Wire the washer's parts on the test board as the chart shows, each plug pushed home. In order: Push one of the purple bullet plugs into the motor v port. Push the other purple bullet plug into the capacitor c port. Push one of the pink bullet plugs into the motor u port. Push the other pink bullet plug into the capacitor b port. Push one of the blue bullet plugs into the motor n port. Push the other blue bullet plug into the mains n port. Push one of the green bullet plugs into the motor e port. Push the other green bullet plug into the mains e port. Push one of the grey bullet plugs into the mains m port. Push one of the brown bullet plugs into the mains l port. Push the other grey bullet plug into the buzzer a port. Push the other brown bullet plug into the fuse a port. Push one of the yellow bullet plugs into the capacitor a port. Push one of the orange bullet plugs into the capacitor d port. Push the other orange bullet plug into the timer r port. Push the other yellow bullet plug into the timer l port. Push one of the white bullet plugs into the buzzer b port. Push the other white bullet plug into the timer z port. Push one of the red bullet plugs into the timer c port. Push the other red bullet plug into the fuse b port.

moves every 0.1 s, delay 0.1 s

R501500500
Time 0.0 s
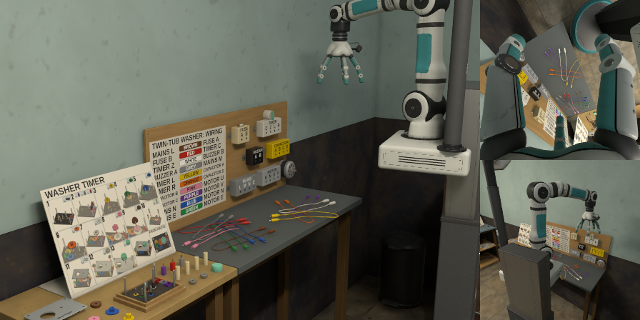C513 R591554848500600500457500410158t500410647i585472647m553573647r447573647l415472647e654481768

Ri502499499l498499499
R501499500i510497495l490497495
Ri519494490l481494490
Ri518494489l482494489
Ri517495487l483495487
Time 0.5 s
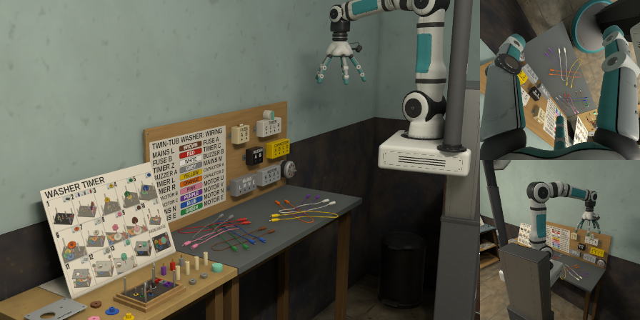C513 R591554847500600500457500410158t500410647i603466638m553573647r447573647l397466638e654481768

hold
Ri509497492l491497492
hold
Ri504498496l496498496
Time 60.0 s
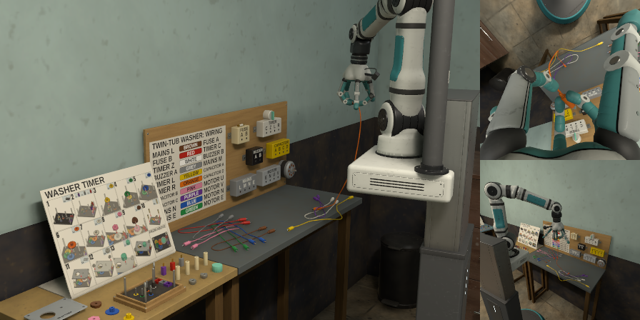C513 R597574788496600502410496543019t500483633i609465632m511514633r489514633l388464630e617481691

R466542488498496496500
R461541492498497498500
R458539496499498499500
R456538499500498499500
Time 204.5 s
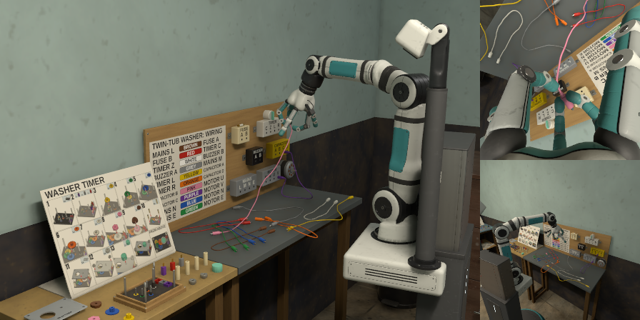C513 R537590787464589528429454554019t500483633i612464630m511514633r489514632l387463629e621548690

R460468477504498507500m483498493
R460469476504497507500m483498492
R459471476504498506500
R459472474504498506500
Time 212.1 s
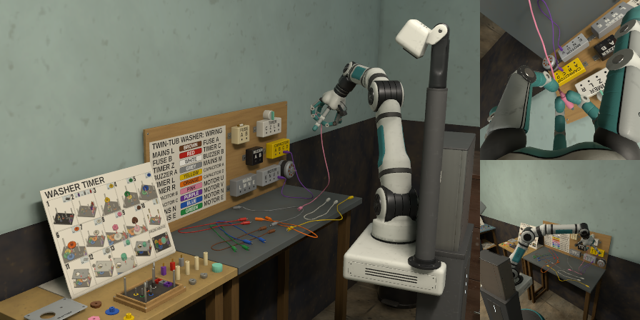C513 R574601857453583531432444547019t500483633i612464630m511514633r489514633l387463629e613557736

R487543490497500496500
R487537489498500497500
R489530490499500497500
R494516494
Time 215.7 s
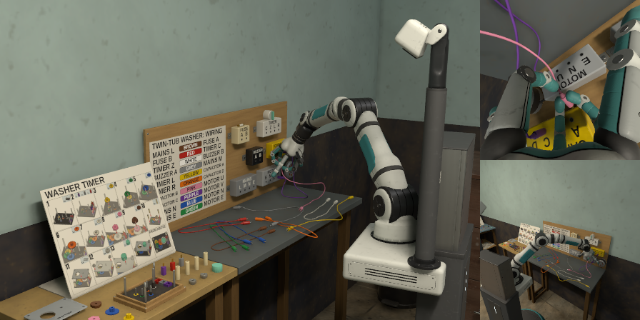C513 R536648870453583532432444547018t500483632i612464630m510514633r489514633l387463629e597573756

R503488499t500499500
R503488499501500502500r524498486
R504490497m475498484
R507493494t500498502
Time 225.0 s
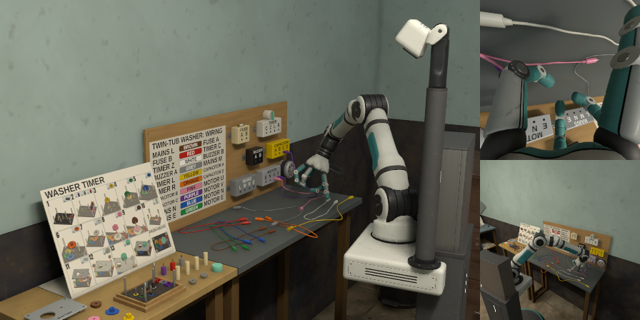C513 R561664836462590481420457458039t500472633i613463629m517522633r484522633l387463629e604571755

R494498483510467486500
R493499483511467488500
R493500484512467489500
R493501485514467491500
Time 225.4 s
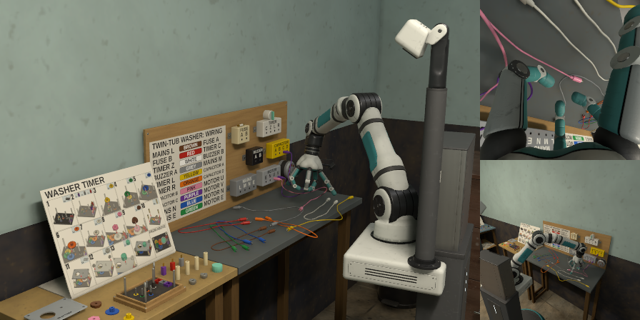C513 R559665830489598484446481418039t500472633i613463629m517522633r484522633l387463629e598568749

R493501485514469493500
R493502486514471495500
R494505488512476497500
R496507491509482498500
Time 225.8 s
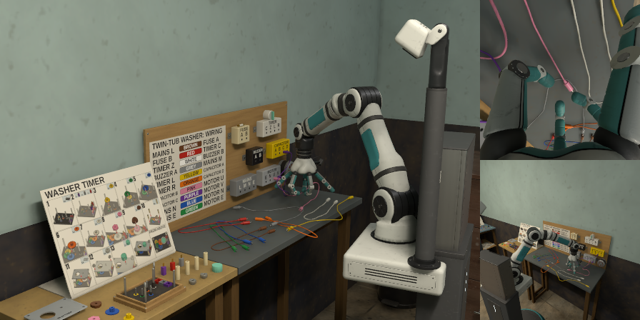C513 R556666825500600501481500402039t500472633i613463629m517522633r484522633l387463629e596563741

R498505495505490499500
hold
hold
hold
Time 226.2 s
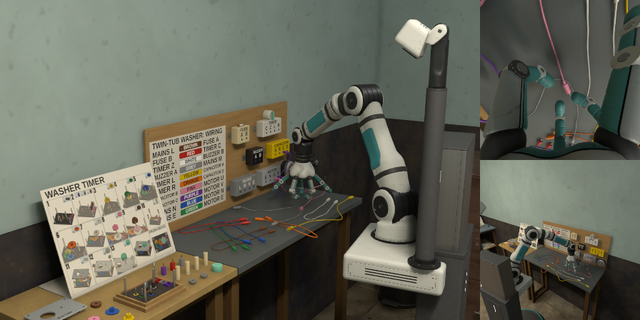C513 R555668823501600507494507400039t500472633i613463629m517522633r484522633l387463629e596560737

hold
hold
hold
R507499496500502500500
R514498493500504500500
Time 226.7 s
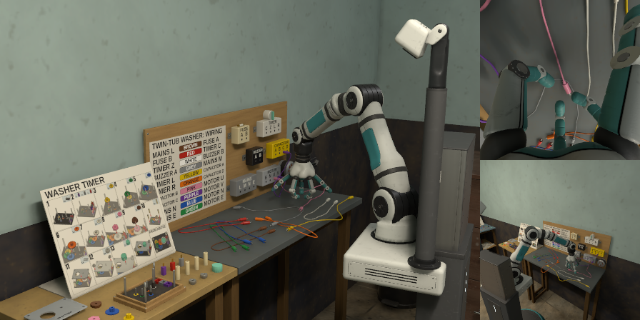C513 R555668823501600507493507400039t500472633i613463629m517522633r484522633l387463629e596560737

R522496490501505501500
R527495487501506500500
R528494484500505500500
R524494484
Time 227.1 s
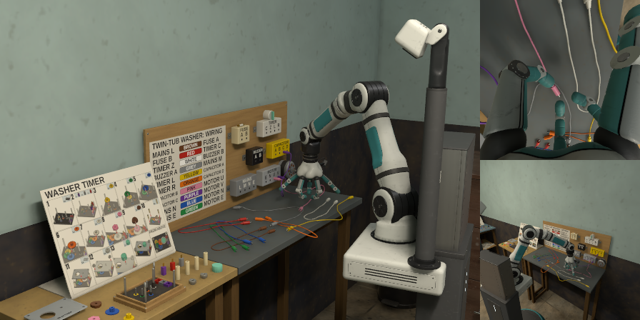C513 R565667819501600507485507401039t500472633i613463629m517522633r484522633l387463629e602556731

R516495486500499500500
R506497491499497499500
R494500498499495499500
R484503506500493500500
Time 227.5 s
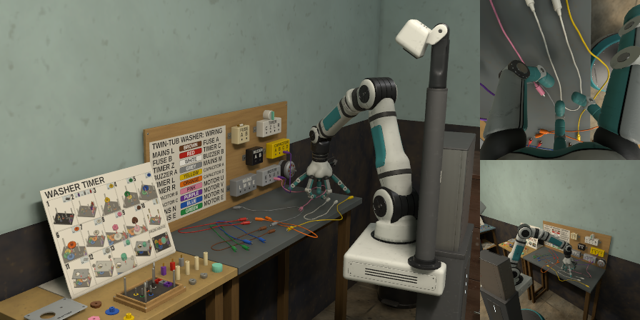C513 R570665814501600507487507401039t500472633i613463629m517522633r484522633l387463628e604554727

R477504512500494500500l500501501
R474504516
R476504516500498500500l501502501
R481503514
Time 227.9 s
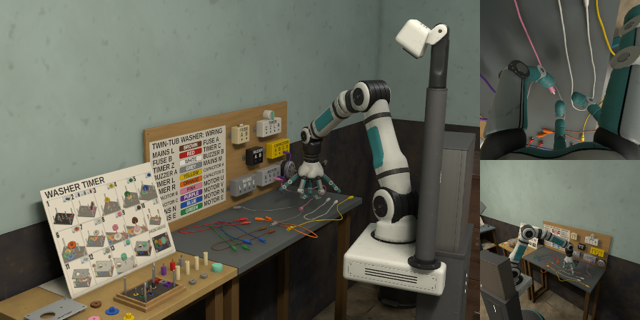C513 R560667820501600507493507400039t500472633i613463629m517522633r484522633l387463629e598558735

R488501509l500501500
R494500504l499499499
R498499501
hold
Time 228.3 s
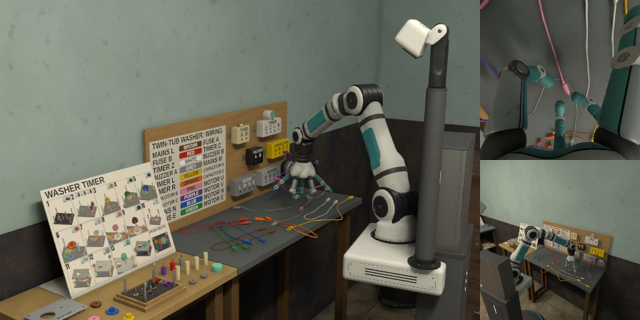C513 R556668823500600507494507400039t500472633i613463629m517522633r484522633l387464629e596560737

hold
hold
R501500499500505500500
R502501499500510500500
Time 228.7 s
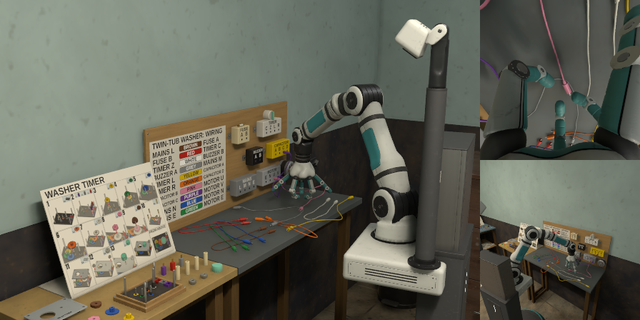C513 R555668823501600507491507401039t500472633i613463629m517522633r484522633l387463629e596560737

R503501499501513500500
R503501499501514500500
R503501498500515500500
R503502498500515500500
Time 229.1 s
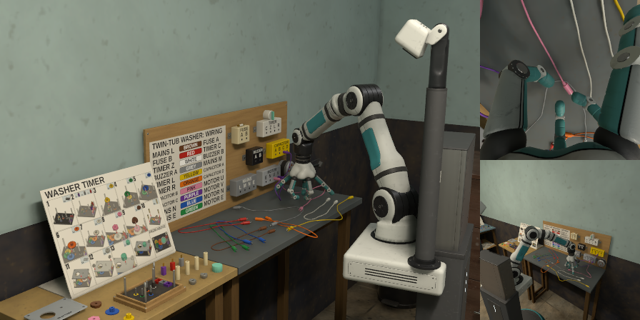C513 R556669823502600507473507404039t500472633i613463629m517522633r484522633l387463629e596560737

R503502499500514500500
R502502499500513500500
R502503499500512500500
R502504498500510500500
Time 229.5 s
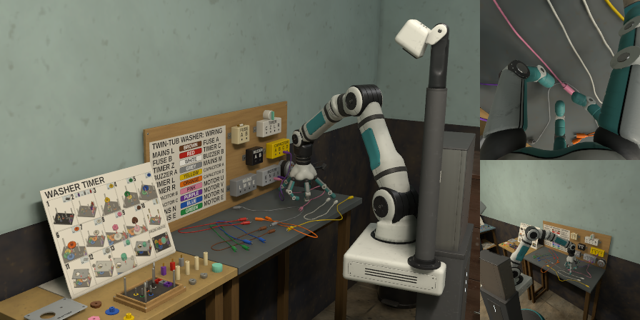C513 R557670823503600506454507412039t500472633i613463629m517522633r484522633l387463629e596561738

R502508499
R501513499
R501515499
R501514499
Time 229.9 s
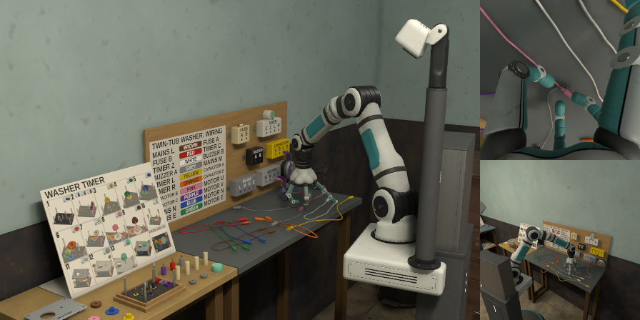C513 R557675823504600506448507415039t500472633i613463629m517522633r484522633l387463629e595562739

R501511500
R501508500
R500505499
R500503499
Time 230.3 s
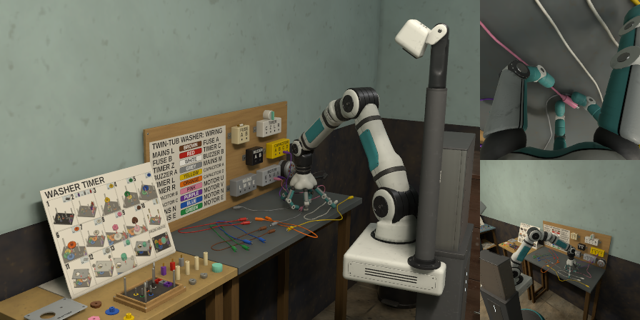C513 R557680823504600506448507415039t500472633i613463629m517522633r484522633l387463629e594564742

hold
hold
Rt500502500m499499500r501499500
Rt500505500m497497500r503496500
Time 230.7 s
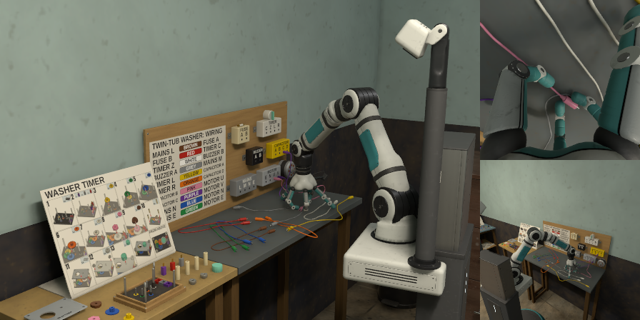C513 R557680823504600506448507415038t500473633i613463629m517522632r484522632l387463629e594564742

R501501499501501500500t500508500m495494500r505494500
Rt500504500m497497501r503497501
R501501500500500500500t500504500m497497501r501499501
R501501500t500504500m497497500r499502500
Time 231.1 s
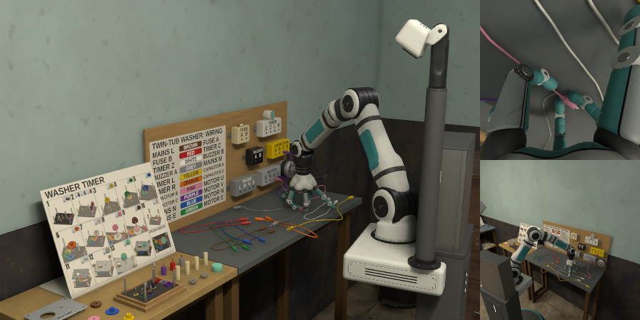C513 R557680823504600506447507415027t500479633i613463629m513517632r487517632l387463629e594564742

Rm497497500
Rt500501499i499500501m498499500r502498500l501501501
Rt500502498i496501504m498498499r504496499l504502504
Rt500504497i494502505m497497498r505494498l506502505
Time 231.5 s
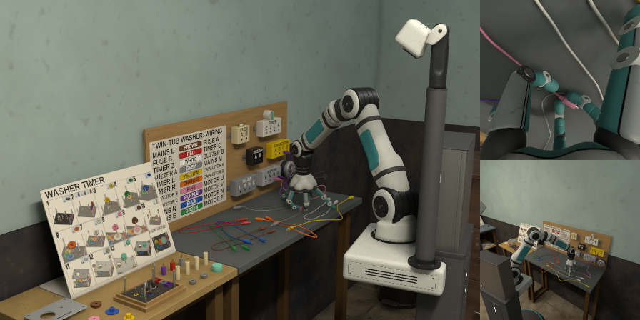C513 R557680823504600506448507415023t500483632i613463629m512515632r486517632l388464629e594564742

Ri494502506l506502505
Ri494502505r505497498l506502505
Rt500502499i494502505m496498498r505497498l506502505
R501498499i494502505l506502504
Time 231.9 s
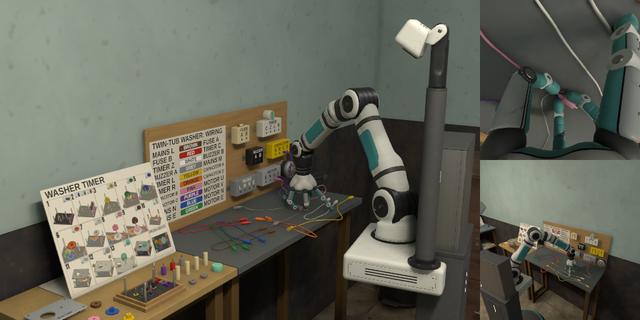C513 R557681823504600506447507415018t500486630i606465635m512513631r488513631l395466635e594564742

R501495499i494502505l506502504
R501490499l506502504
R501485499t500496503i509497492m497502502r502501501l489496492
R501480500i509497492r503501501l488496491
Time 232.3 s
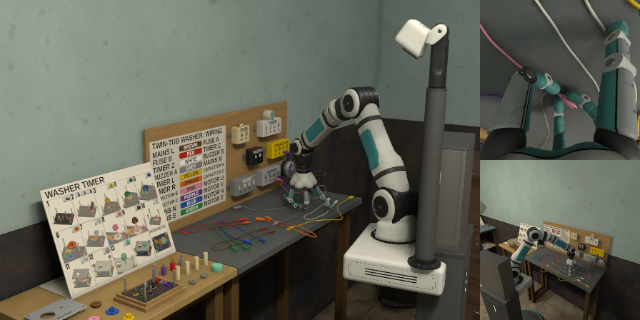C513 R557677823504600506448507415017t500486631i602467638m512513632r488513632l398467638e595562740

R501478500t500495504m496502502l490496491
R500480499t500497502i506498495m496501500r504501500l496499496
R500485499m495500499r505500499l496499496
R500491500l498499498
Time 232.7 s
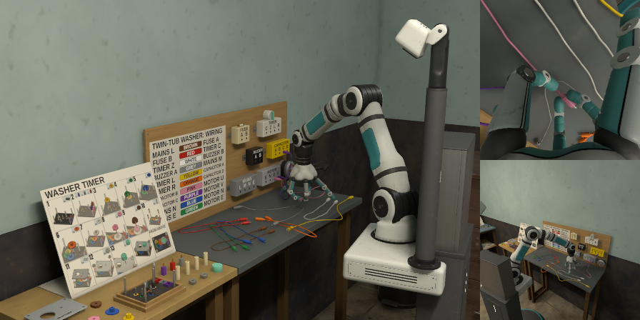C513 R557670823504600506448507415022t500481634i612464630m512515635r488514634l391464632e596561738

Rt500501500m495499498r506500498l498499498
R501499499t500501499m495499497l497499497
Rt500501499m494499497r506499498
Rt500501499
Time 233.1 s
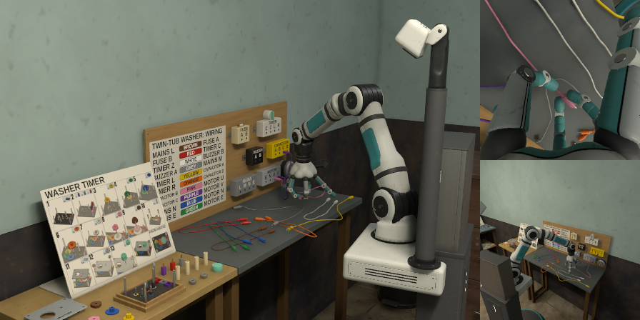C513 R557668823504600506448507415021t500482633i613463629m512515634r488515634l390464632e596560737

Rt500501499m494499496r507499497l496499496
Rm493498496
hold
Rm493498496r507499497
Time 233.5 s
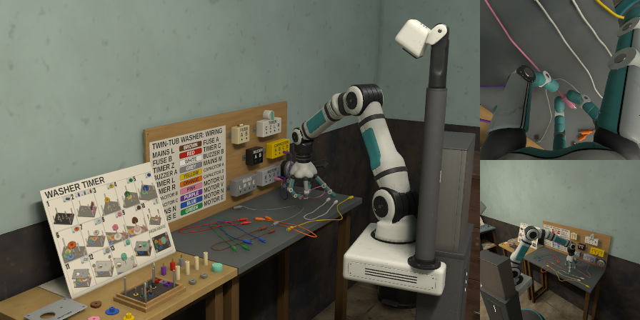C513 R557668823504600506448507415020t500482633i613463629m512515634r488514634l390464632e596560737

R501493500500501500500r508499496
R501479502499503501500m492498496
R501467507497508502500m492498496
R501463514495516504500
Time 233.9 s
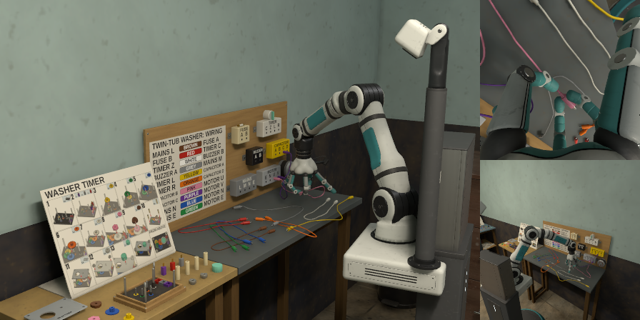C513 R557663824503600505444506417020t500482633i613463629m512514633r489514633l390464632e597560736

R500465520493523506500t500501500m491498495r508499496
R500472524492527508500r509499496
R500479527493529510500
R499485527494530511500
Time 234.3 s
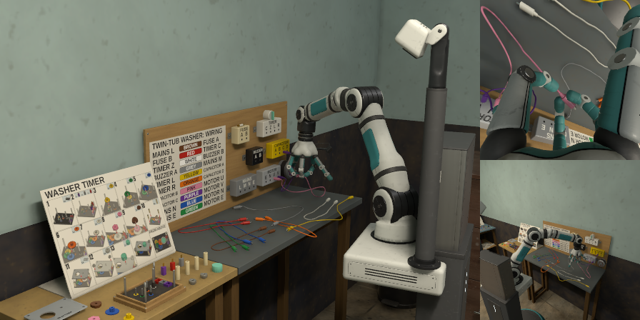C513 R557648834491599495416489447019t500483633i613463629m512514633r489514633l390464632e598564745

R499489527495530512500m490498496
R498492527496530513500m490498495
R497494527498530513500m490497495r510499497
R496497528500531513500
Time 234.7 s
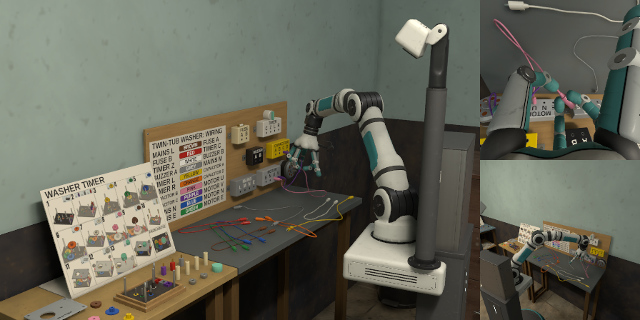C513 R555645847471596497405471490019t500483633i613463629m512514633r489514633l390464632e601569752

R495499528501530513500m489497494r510499496
R493501529502530512500m489497495
R490504529504529512500
R487507529505526511500m489497494r511499495
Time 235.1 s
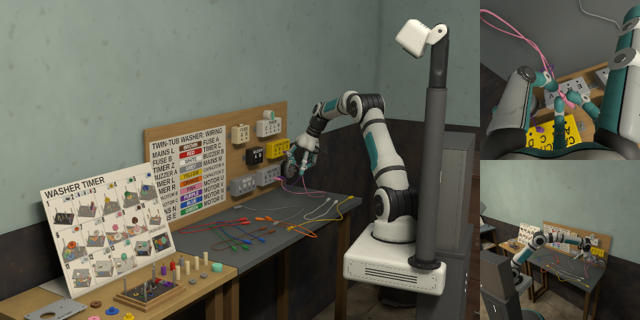C513 R551645859458590513414456527019t500483633i613463629m511514633r489514633l390464631e602570753

R484508528505522508500m488497494
R481510524504515505500
R481509518503509503500
R486505511
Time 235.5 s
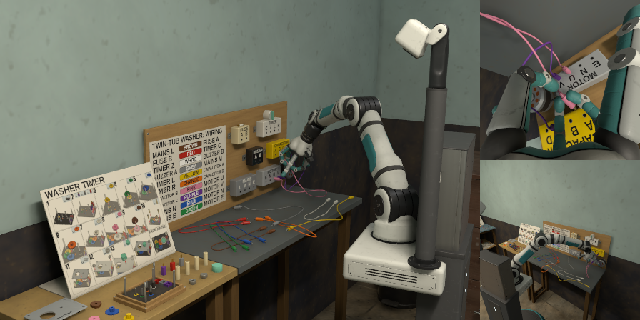C513 R543650872454584530431445547019t500483633i613463629m511514633r489514633l390464631e599574757

R489500506m488498493r512500495
R492498504
R494498503m487498493
R497497501
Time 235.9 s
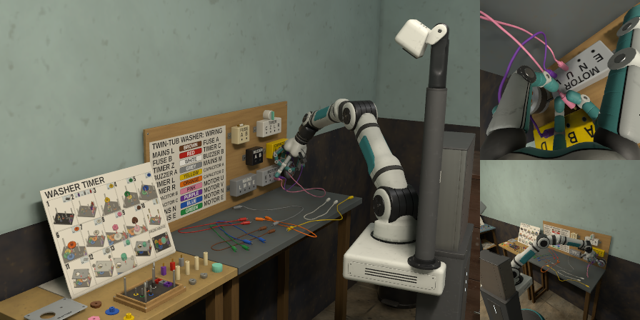C513 R539650875455583531431445547019t500483633i613463629m511514633r489514633l389464631e597577759

R500495499501500501500t500500499
R502494497
R502492496501500501500r513500494
R502490496501500501500
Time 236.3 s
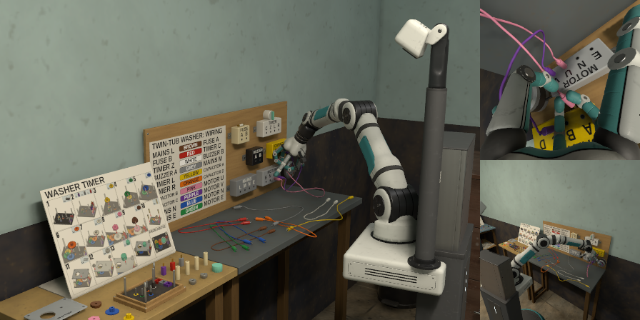C513 R539649874454583532432444547019t500483632i613463629m511514633r489514633l389464631e597576759

R501489496501500502500t500501500m486498493
R500489496502500502500
R501490496t500500501m486498493
R504492495t500499502r514500494
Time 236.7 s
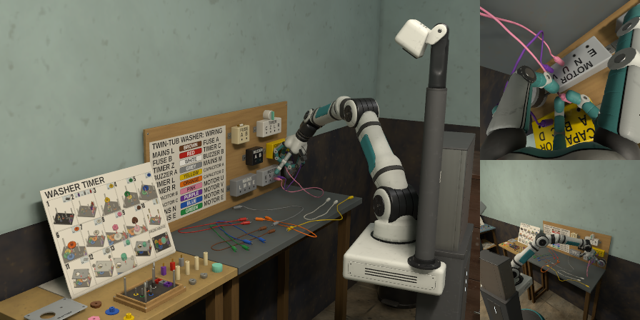C513 R539645873452581533433442546017t500485630i613463629m511514633r488514633l389464631e598573756

R509494496503500498500t500498503
R517491501509500493500t500497503m486498492r515500493
R520490505511500488500t500498502
R514494509505501483500m486498492
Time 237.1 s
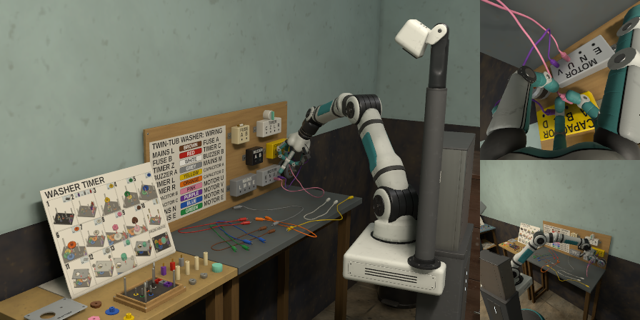C513 R545643874458581540429443541019t500484632i613463629m511514633r489515634l389464631e599570753

R507496509500503483500r515498492
Rt500498501m486498491
R501498501500501497500
Rm485498491
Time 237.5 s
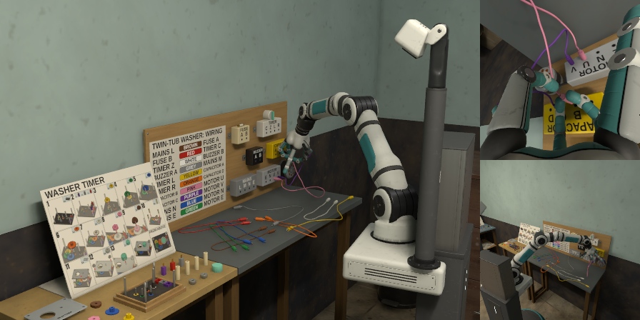C513 R548642877474587543421456542019t500483633i613463629m511514633r489515633l389464631e597572754

Rr515497492
hold
Rr515497491
Rt500500501
Rt500501500r516497491
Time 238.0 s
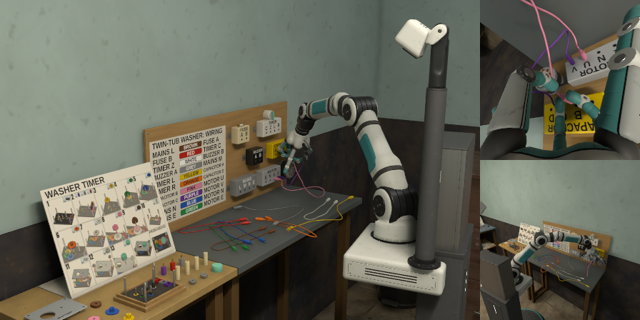C513 R548641877474587543421456542020t500482633i613463629m511513633r489515633l389464631e597572755

Rm484499491
hold
Rr516496491
hold
R499498500500501500500
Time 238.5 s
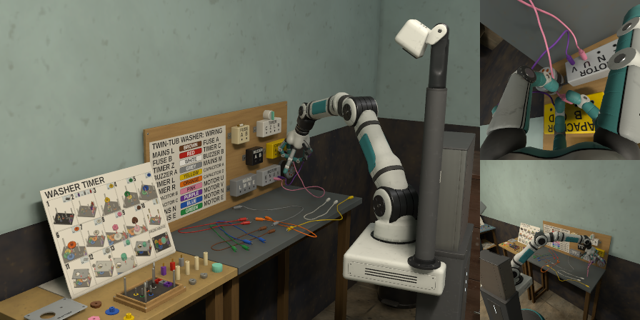C513 R548641877474587543421456542019t500483633i613463629m511514632r489515633l389464631e597572755

R495497502500503501500
R493497504500504501500m483499492r517496491
R493498504
R494498502t500500499r517496490
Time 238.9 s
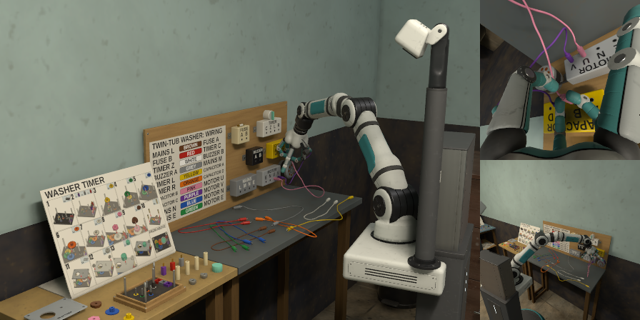C513 R546641878475587543423455545019t500483633i613463629m511514632r489515633l389464631e595574756

R496497500501499501500r517495490
R497497499502499503500t500500499
R497497499502498505500m483500492
R496496500503497507500m483501492
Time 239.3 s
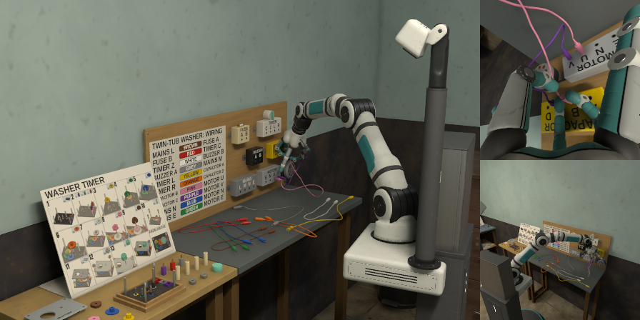C513 R544641879474586544424454545018t500483632i613463629m511512632r489513632l389464631e595574756

R495496501504496510500
R495496501504497509500r518499491
R497496500503499505500t500500501m483504493
R497495500r518501492
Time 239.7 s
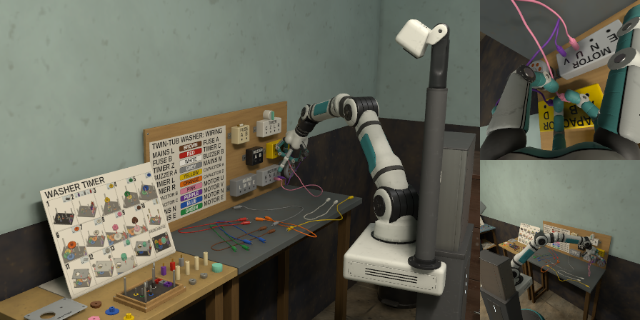C513 R543641879462580546428443540015t500483631i613463629m511511631r489511631l389464631e598573755

Rm482505494r518502493
Rt500499502m482506494r519502493
Rr519503493
Rt500499502m482507494
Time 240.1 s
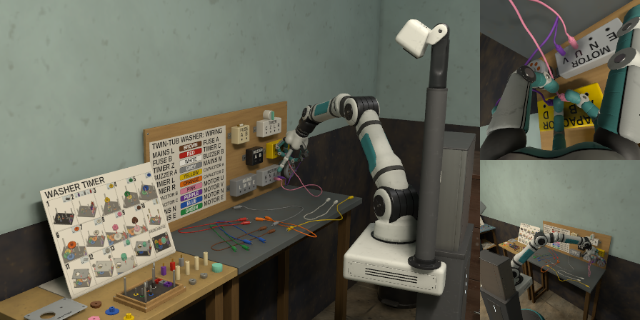C513 R543640880461580547428442539016t500483632i613463629m511511631r489511631l389464631e598572755

Rm481507494r519504493
R497496500501499501500
R495496500503498505500m481508495r519505494
R494496502504497509500r520505494
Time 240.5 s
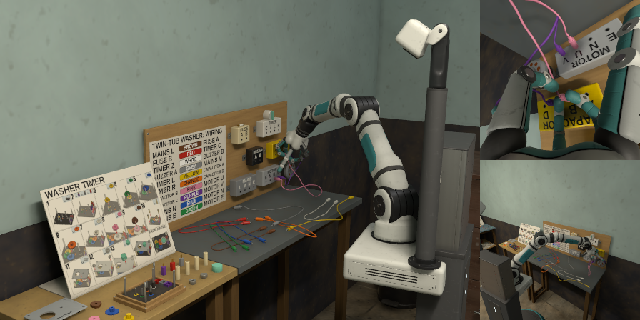C513 R543640879461579546428442539016t500483633i613463629m511511631r489511631l389464631e598572755

R493496503505497511500m481508495r520506495
R493496504505497510500m480509495r520507495
R492495504503498506500r520508495
R492495504m479510496r520509496
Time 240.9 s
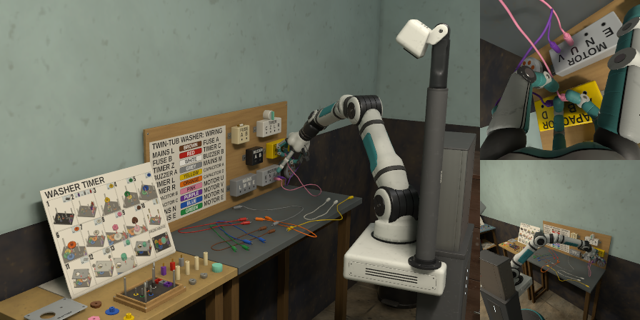C513 R542641880449571548435431533015t500483633i613463629m511511631r490510630l389464631e600571754

R493497503501500501500m479510495r520509496
R493498502t500499501r520510496
R493499502m478511496r520511497
Rr520511497
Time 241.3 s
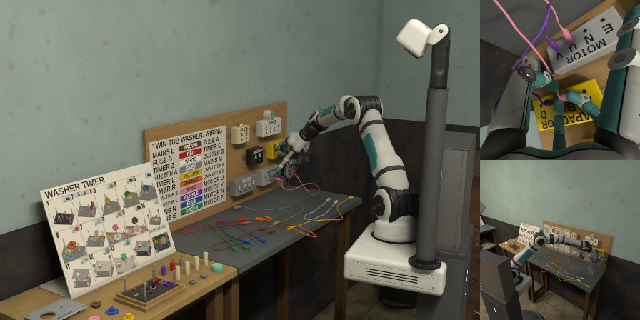C513 R541640881447569549437429531016t500483633i613463629m512512631r490511630l389464631e600572755

Rt500498501m477512496r520512497
hold
Rr521513498
Rt500499501m477513496r521514498
Rt500498501m477515497r520516499
R495499501t500494501m480518497r518520499
R498500500t500489501m483522498r515524499
R499500500t500486500m486525497r512527498
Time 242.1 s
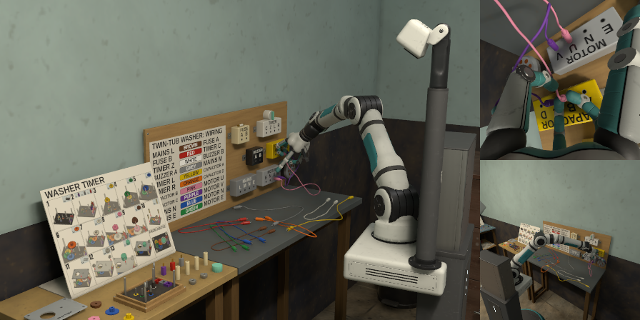C513 R541641880447569549437429531020t500481633i613463629m511514632r489513631l389464631e600572755

R498499500t500488500m487523497r511525498
R498497500t500492499m488521497r511521497
R499495499t500501499m489517498r510517498
R498494499t500505500m490514499r510514499
